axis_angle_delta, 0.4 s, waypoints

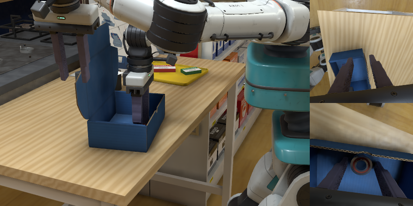R 411 79 19, 0 0 -100, 0 100 0, 67. L 515 275 225, 3 -25 -97, 100 -1 4, 40. Base. Camera 136 1190 533, 19 -91 -36, -98 -21 -1

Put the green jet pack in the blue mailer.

right position: 0.1 -0.7 6.2
left position: 0.0 0.0 0.0
base: 0.0 0.0 0.0
